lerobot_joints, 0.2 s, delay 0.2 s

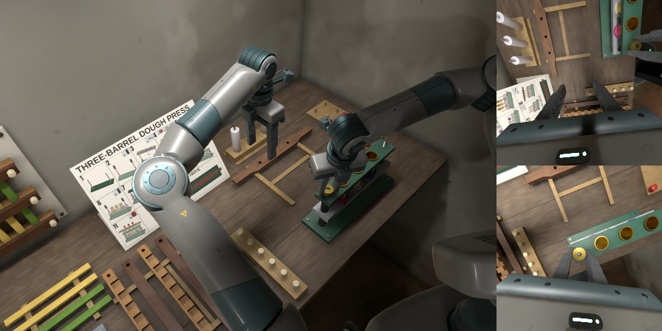R joints 118 16 -98 113 -76 81 100, 509 8 191, 20 -2 -98, -7 -100 0, 31. L joints 114 28 -91 83 -70 102 -7, 641 153 277, 0 0 -100, -90 -43 0, 69. Torso joints 582. Base. Camera -39 345 997, 65 -14 -75, -28 -96 -6
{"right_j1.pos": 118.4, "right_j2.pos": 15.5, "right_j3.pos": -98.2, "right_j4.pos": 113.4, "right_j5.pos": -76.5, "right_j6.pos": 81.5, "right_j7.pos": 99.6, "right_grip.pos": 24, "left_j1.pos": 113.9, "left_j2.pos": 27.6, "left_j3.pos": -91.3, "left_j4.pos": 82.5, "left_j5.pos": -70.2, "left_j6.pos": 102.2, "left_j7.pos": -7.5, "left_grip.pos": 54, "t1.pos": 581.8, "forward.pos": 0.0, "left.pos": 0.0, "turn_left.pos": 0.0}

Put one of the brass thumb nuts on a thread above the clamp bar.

{"right_j1.pos": 118.0, "right_j2.pos": 15.4, "right_j3.pos": -98.4, "right_j4.pos": 113.5, "right_j5.pos": -77.0, "right_j6.pos": 81.2, "right_j7.pos": 99.8, "right_grip.pos": 0, "left_j1.pos": 113.9, "left_j2.pos": 27.6, "left_j3.pos": -91.3, "left_j4.pos": 82.5, "left_j5.pos": -70.2, "left_j6.pos": 102.2, "left_j7.pos": -7.5, "left_grip.pos": 54, "t1.pos": 581.7, "forward.pos": 0.0, "left.pos": 0.0, "turn_left.pos": 0.0}
